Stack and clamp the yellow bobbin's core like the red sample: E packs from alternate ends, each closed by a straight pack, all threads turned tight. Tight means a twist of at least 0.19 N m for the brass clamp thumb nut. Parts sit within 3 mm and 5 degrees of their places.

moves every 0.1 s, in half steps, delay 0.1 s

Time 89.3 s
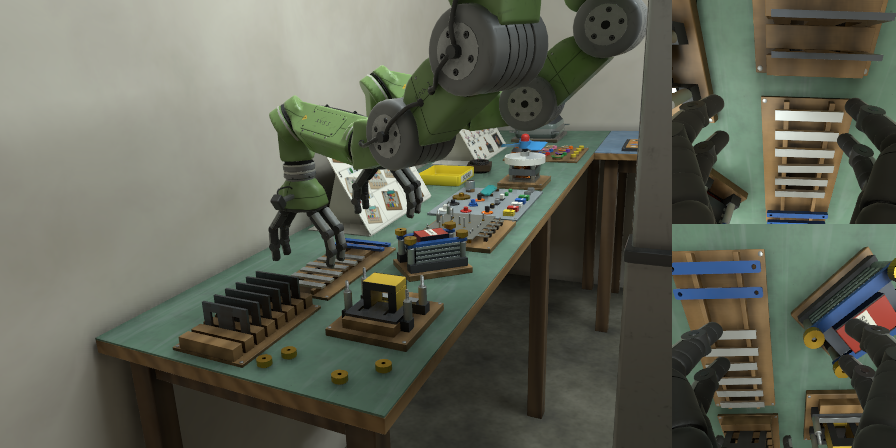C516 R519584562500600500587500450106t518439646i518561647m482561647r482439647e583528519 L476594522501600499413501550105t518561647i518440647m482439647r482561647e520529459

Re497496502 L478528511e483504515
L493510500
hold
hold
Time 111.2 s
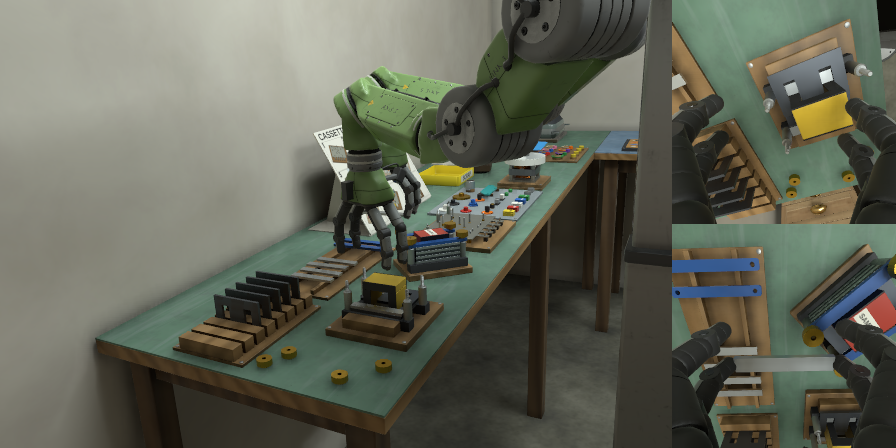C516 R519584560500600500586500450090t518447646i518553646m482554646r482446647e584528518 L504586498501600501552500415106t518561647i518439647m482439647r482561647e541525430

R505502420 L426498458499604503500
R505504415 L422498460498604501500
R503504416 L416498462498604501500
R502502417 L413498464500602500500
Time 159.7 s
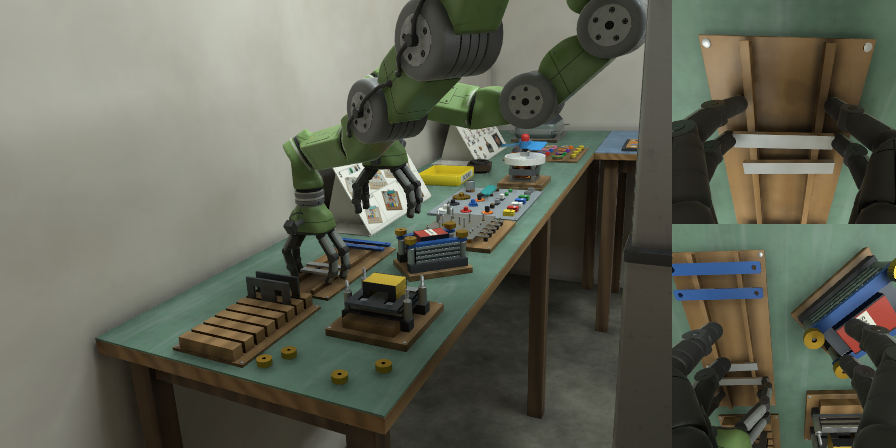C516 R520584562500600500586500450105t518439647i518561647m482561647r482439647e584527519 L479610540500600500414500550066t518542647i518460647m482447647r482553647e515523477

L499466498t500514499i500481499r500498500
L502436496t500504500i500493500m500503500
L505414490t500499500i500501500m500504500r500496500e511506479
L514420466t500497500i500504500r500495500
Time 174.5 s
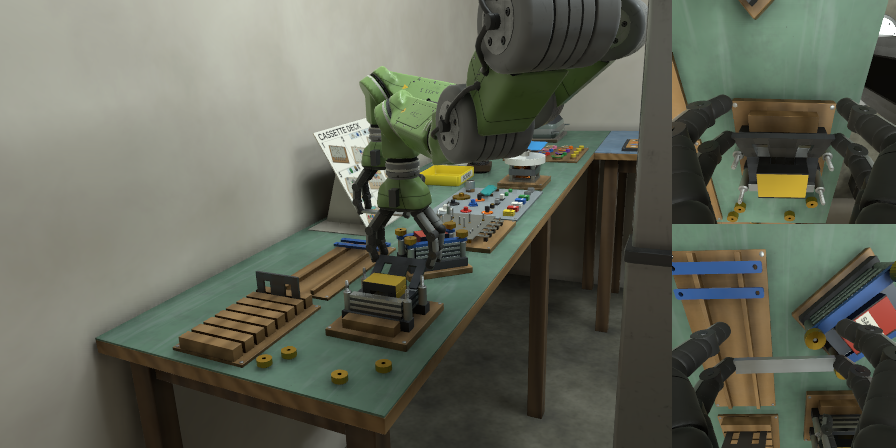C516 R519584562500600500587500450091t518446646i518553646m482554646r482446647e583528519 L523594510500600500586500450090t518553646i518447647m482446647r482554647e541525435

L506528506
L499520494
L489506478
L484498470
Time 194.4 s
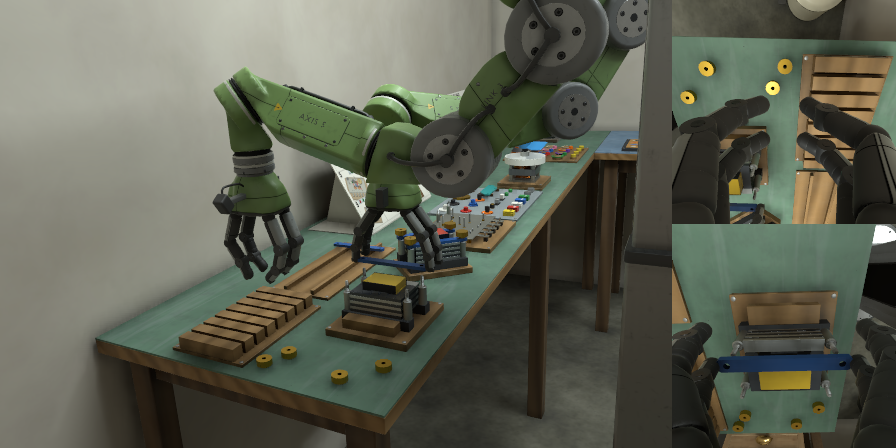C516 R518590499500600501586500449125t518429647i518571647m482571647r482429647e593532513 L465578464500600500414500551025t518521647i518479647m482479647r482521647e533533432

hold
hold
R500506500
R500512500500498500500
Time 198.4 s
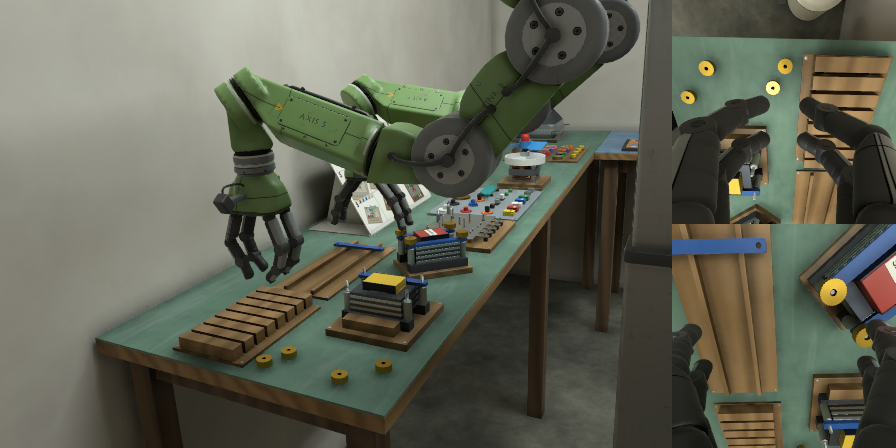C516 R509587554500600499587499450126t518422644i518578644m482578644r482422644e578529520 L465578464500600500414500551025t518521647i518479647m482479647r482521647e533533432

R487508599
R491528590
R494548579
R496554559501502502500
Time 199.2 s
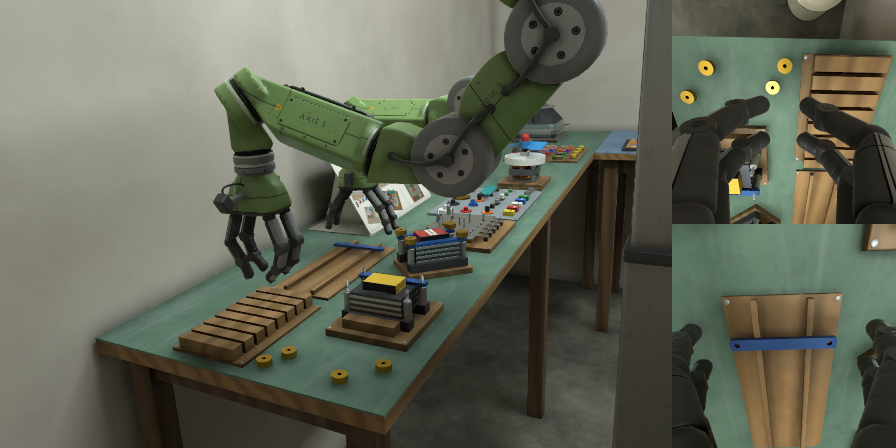C516 R505600585500600499586499449126t518422644i518578644m482578644r482422644e564528537 L465578464500600500414500551025t518521647i518479647m482479647r482521647e533533432

hold
hold
hold
R501522497
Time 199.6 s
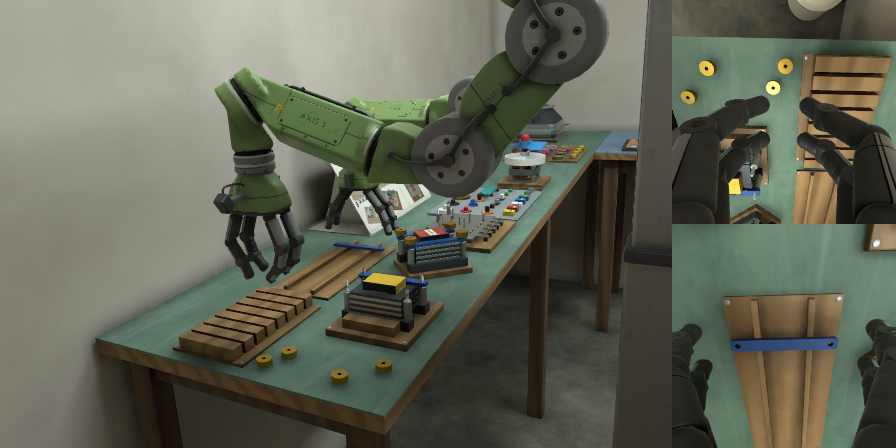C516 R505600585500600500586500449126t518422644i518578644m482578644r482422644e565528536 L465578464500600500414500551025t518521647i518479647m482479647r482521647e533533432

R501542497
R501542497
R500530500t500504503i500497502m500497502r500502502
R502520499t500510502i500491502m500491502r500508502
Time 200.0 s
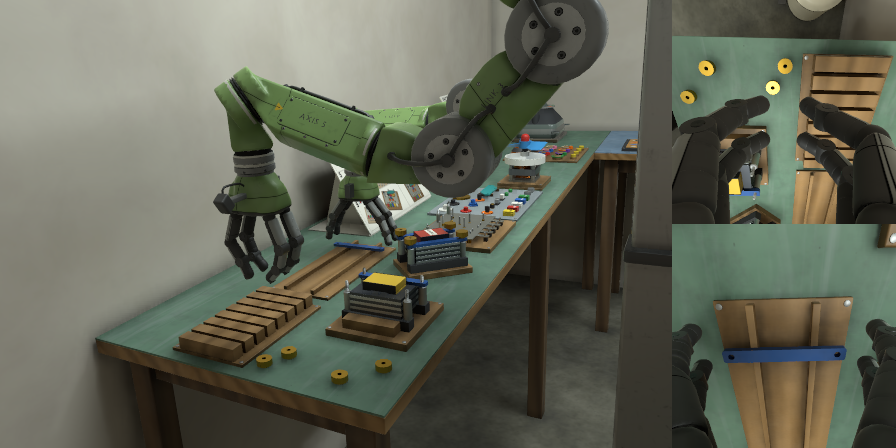C516 R505607585500600500586500450126t518422644i518578644m482578644r482422644e564529537 L465578464500600500414500551025t518521647i518479647m482479647r482521647e533533432

R502508499t500509503i500494502m500494502r500506502
Rt500507503i500488504m500488504r500512504
R502500499t500516505i500473506m500472506r500527506
Rt500528505i500456505m500454506r500545506
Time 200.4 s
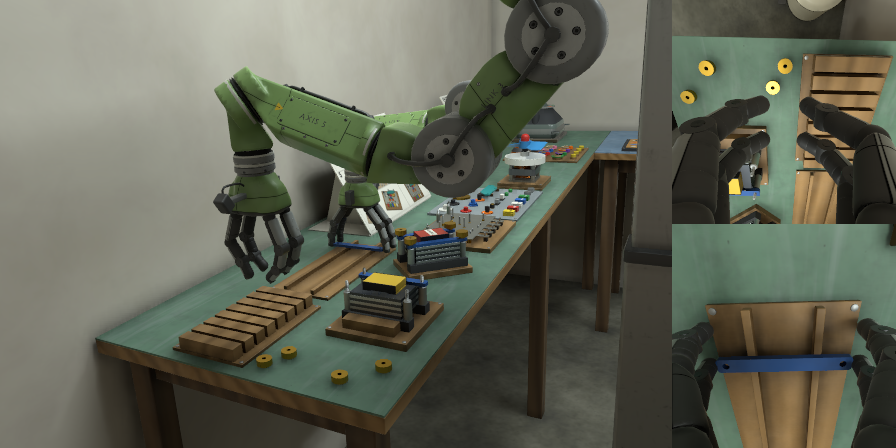C516 R505610585500600500586500449123t518431647i518570647m482572647r482428646e563530537 L465578464500600500414500551025t518521647i518479647m482479647r482521647e533533432

Rt500527503i500457502m500451504r500548504
Rt500518501i500471499r500548504
Rm500451503
R500502500500498500500t500506500i500481498m500452503
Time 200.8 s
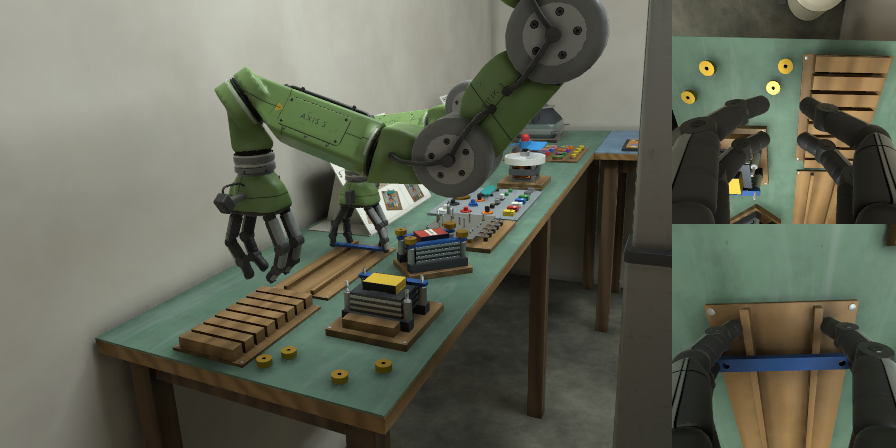C516 R506610585500600500586499449068t518456652i518540653m482569648r482430647e563530537 L465578464500600500414500551025t518521647i518479647m482479647r482521647e533533432

Rt500502500i500488500m500459505r500541505
Rt500494499i500499500m500470505r500530505
Rt500487499i500510500m500480505r500520505
R500502500t500483498i500516499m500487504r500513504
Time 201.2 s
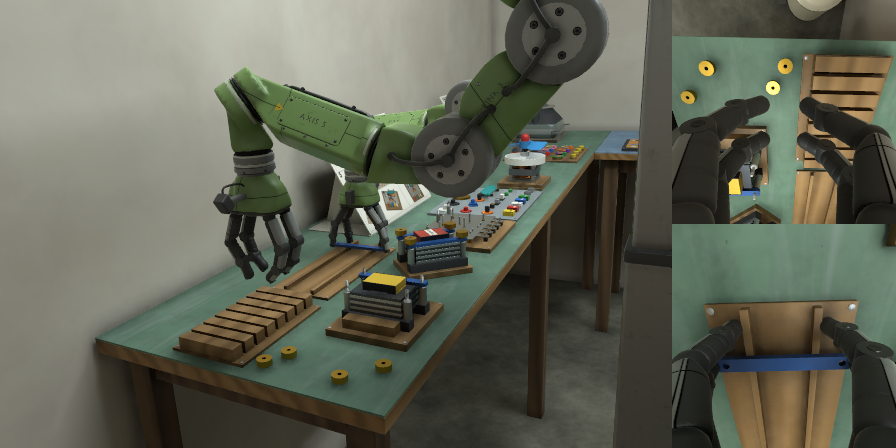C516 R505610585501600500586499450069t518455652i518540653m482570648r482430647e563530537 L465578464500600500414500551025t518521647i518479647m482479647r482521647e533533432

Rt500480495i500527493m500496499r500504499
Rt500489495i500526491m500495498r500506499
R502498499i500514494m500494498r500507499
R502482499i500504498m500493499r500508500
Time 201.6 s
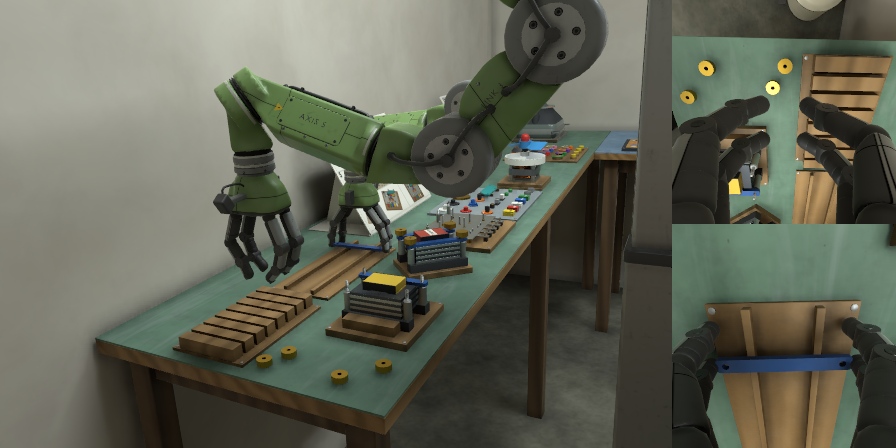C516 R505611585501600500587499450113t518434648i518563648m482571646r482428646e563530537 L465578464500600500414500551025t518521647i518479647m482479647r482521647e533533432

R502464499m500492501r500509501
R502436499i500498501m500491502r500509502
R500412496m500490503r500510503e506474494 Le498502501
R503410477m500489503r500511503
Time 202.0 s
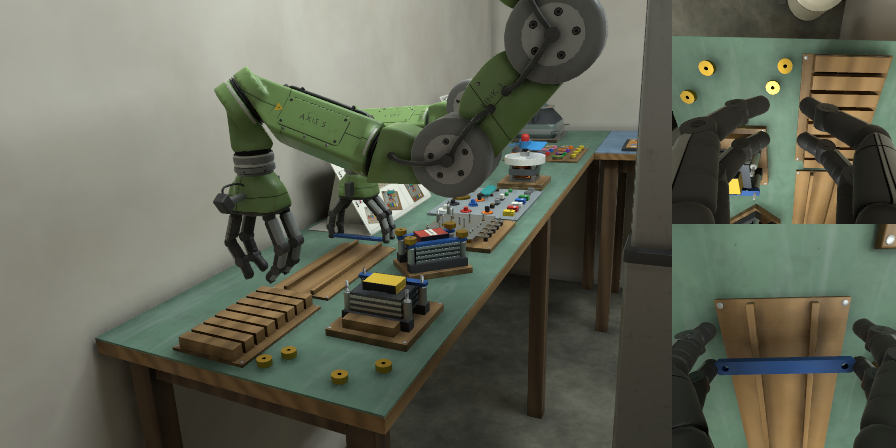C516 R505603585500600500587500450118t518433647i518567646m482571644r482429644e564529536 L465578464500600500414500551025t518521647i518479647m482479647r482521647e533533432

R503424454m500488504r500512504
R503454428m500487504
R503480407t500497500i500503500m500489505r500510505
R505496399t500496500i500504500m500491505r500509505
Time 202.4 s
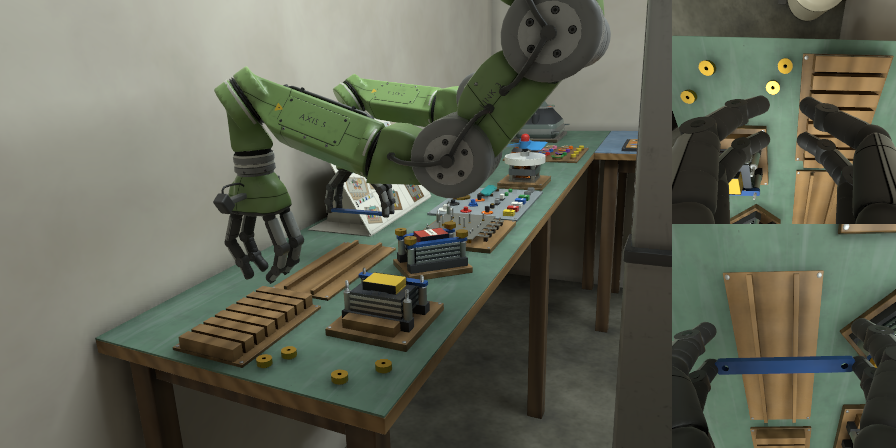C516 R506587576500600500587500450117t518433647i518567647m482571644r482429645e568526530 L465578464500600500414500551025t518521647i518479647m482479647r482521647e533533432

R505498399m500491505
R505500399m500491505
R506500398
R506500401r500509503
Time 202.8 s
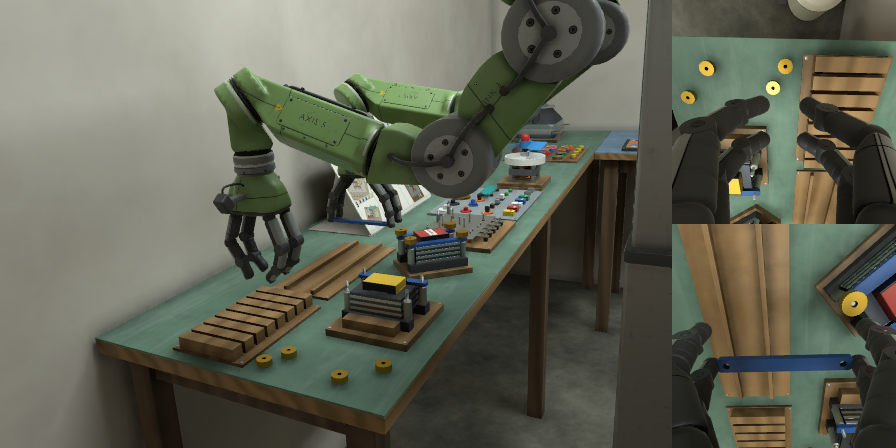C516 R506587554500600500587500450125t518429646i518571647m482571647r482429647e576528521 L465578464500600500414500551025t518521647i518479647m482479647r482521647e533533432

R506500401m500490503
R505500399
R505500399m500490502
R506498401r500510503
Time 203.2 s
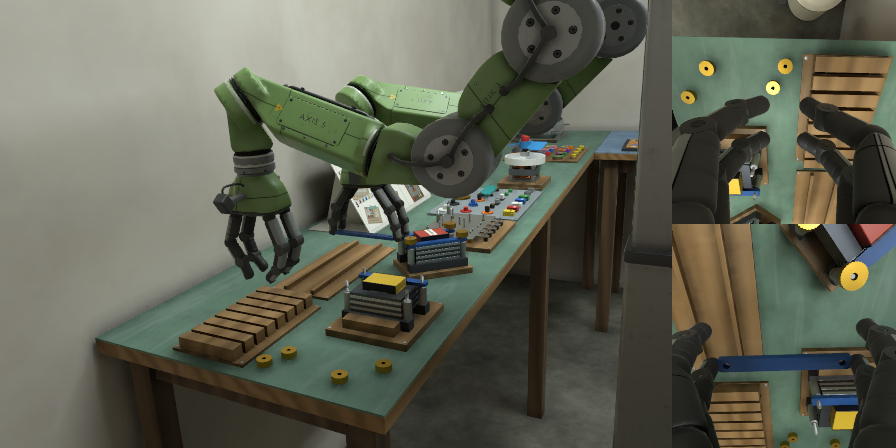C516 R508587532500600501587500450126t518429646i518571647m482571648r482429647e582530515 L465578464500600500414500551025t518521647i518479647m482479647r482521647e533533432

R506498401
R506500401m500491502
R506502401
R506502401m500491502
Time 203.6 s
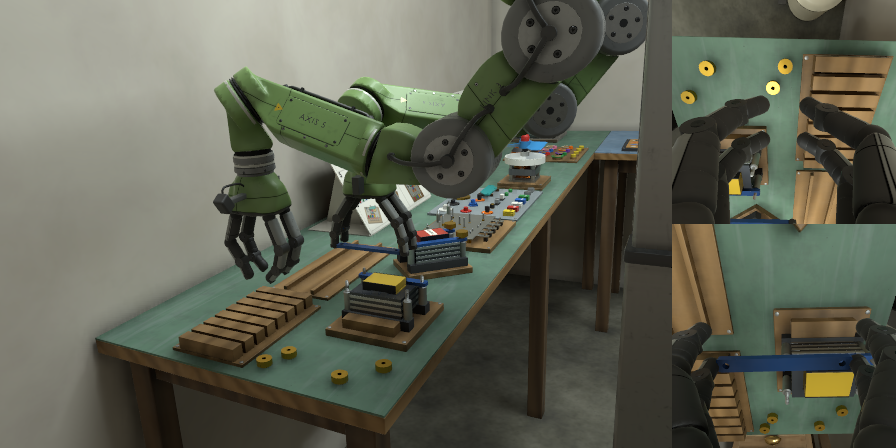C516 R509587510500600501587500450126t518429646i518571647m482571647r482429647e585531512 L465578464500600500414500551025t518521647i518479647m482479647r482521647e533533432

R503504405r500511503
R503512419
R502516438m500491502
R504510467
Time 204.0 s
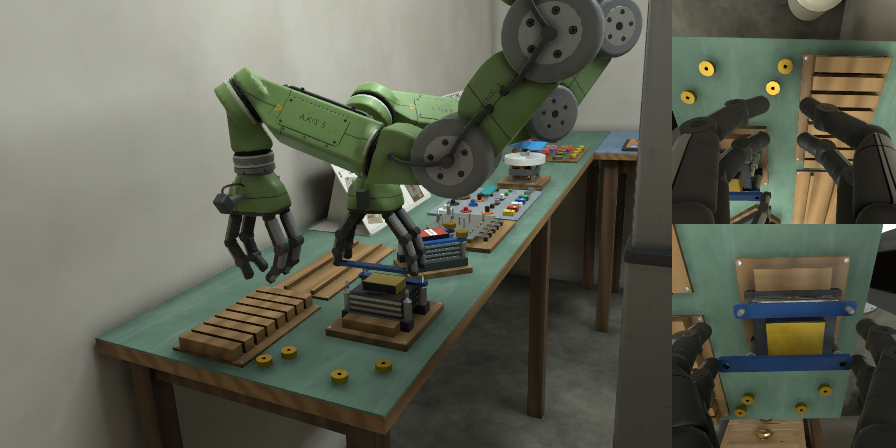C516 R509589490500600501587500450126t518429646i518571647m482571647r482429647e583532510 L465578464500600500414500551025t518521647i518479647m482479647r482521647e533533432

R501502490
Rr500510502
hold
Rr500510502
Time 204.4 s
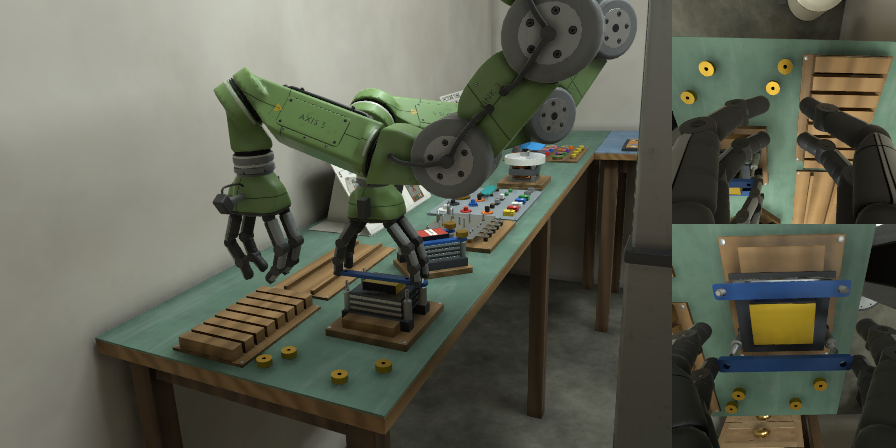C516 R509590485501600500587499450126t518429646i518571647m482571646r482429647e582533509 L465578464500600500414500551025t518521647i518479647m482479647r482521647e533533432

R503498501m500490503
R503502501
R501508502
R501512502501502502500m500489503
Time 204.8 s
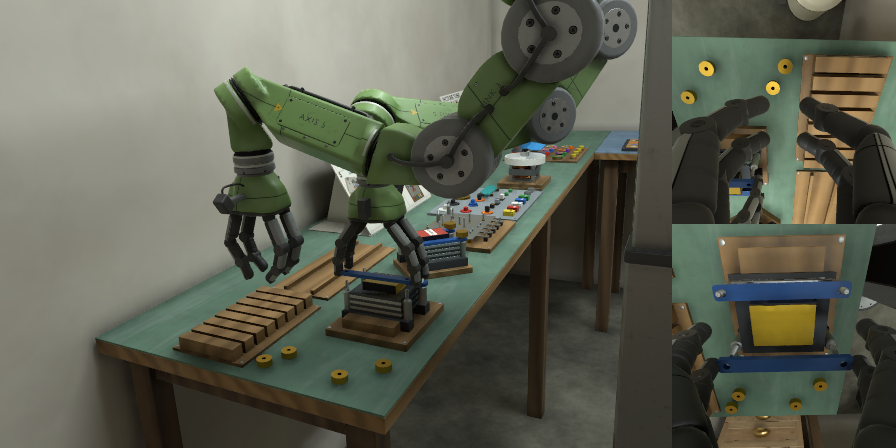C516 R510591486501600500587499450126t518429646i518571647m482571646r482430646e583533509 L465578464500600500414500551025t518521647i518479647m482479647r482521647e533533432

R503512501
R502510499500500500500
R502508499
R502510499t500499500i500501500m500490504r500509503
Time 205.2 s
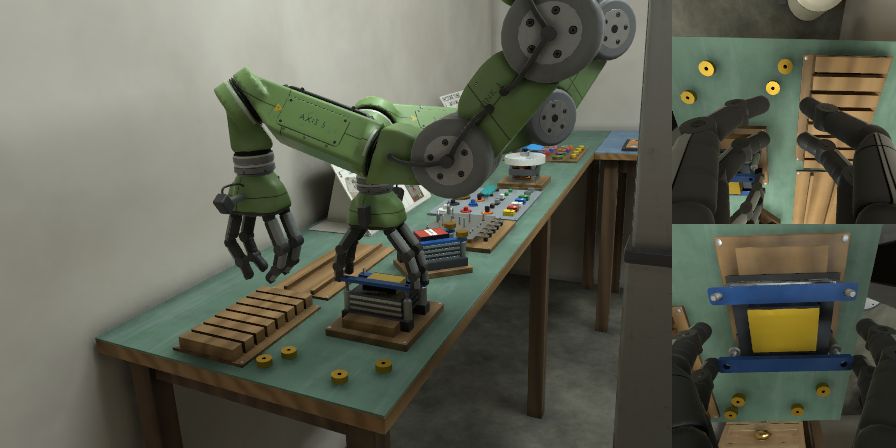C516 R509594486500600500586500449126t518429646i518571647m482571646r482430646e583534509 L465578464500600500414500551025t518521647i518479647m482479647r482521647e533533432

R502514499r500508503
R503514501
R503512501
R503508501t500495499i500505499m500496502r500503502
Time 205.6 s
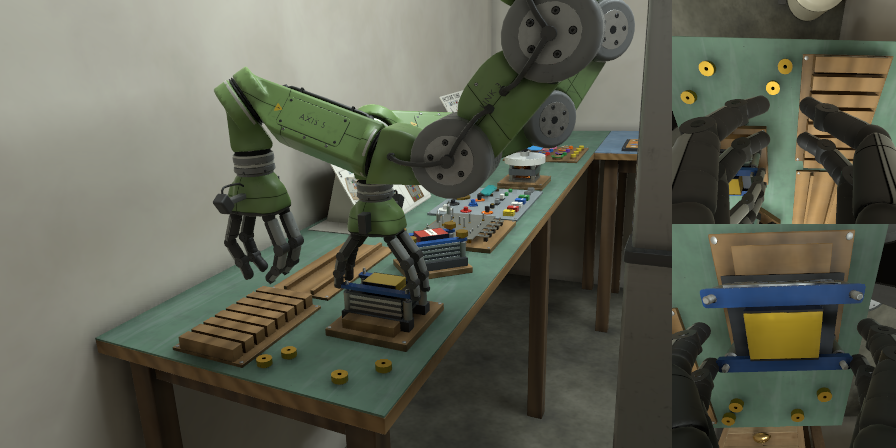C516 R509597486500600500586500449126t518428646i518572647m482571647r482429647e583535509 L465578464500600500414500551025t518521647i518479647m482479647r482521647e533533432

Rt500492497i500508497m500501500r500498500
Ri500507497m500503499r500497499
Rm500504498r500496498
Rm500505497r500495498
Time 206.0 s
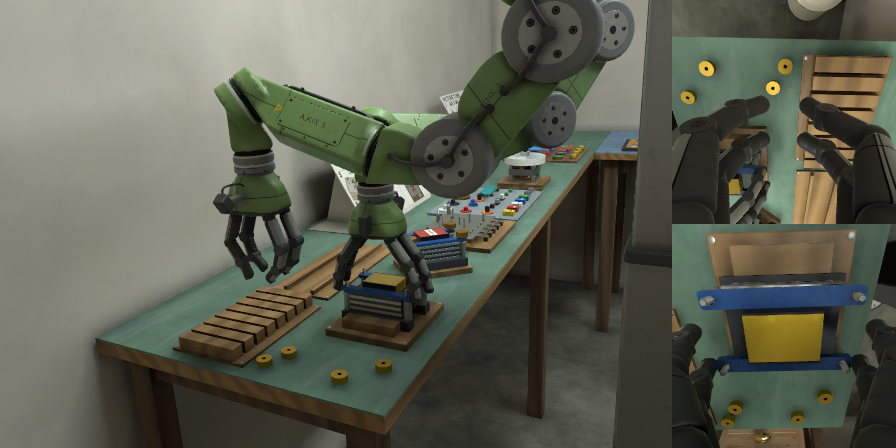C516 R510597486500600500586500449126t518421644i518579644m482573647r482426646e583535509 L465578464500600500414500551025t518521647i518479647m482479647r482521647e533533432

Rm500506497r500495498
Rr500496498
R502500499
Rm500502499
hold
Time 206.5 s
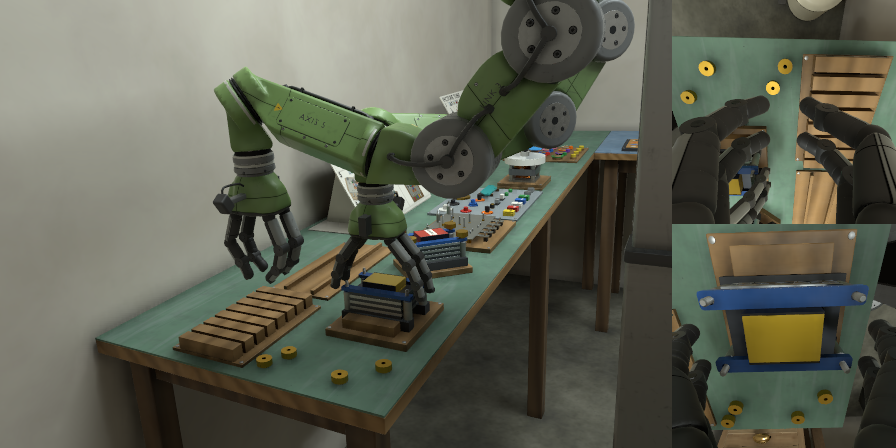C516 R510598486500600500586500449126t518420643i518580643m482579644r482420644e583535509 L465578464500600500414500551025t518521647i518479647m482479647r482521647e533533432

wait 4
R501498502
hold
hold
hold
R502492499
